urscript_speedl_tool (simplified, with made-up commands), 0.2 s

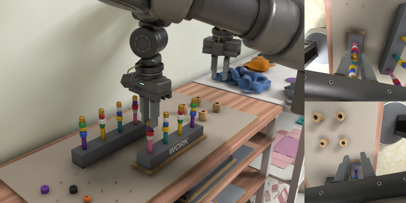R 220 334 1005, 0 100 0, 87 0 -50, 25. L -6 371 749, 0 100 0, -67 0 74, 23. Base. Camera 521, 0 39 92, 100 0 0

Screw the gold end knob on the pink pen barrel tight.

right: speedl(in_tool([0.000, 0.000, 0.000, 0.00, 0.00, 0.00]), a=5)
right: rq_move(197)
left: speedl(in_tool([-0.002, -0.001, 0.002, -0.02, 0.01, -2.02]), a=5)
left: rq_move(201)
set_base([0.000, 0.000, 0.00])
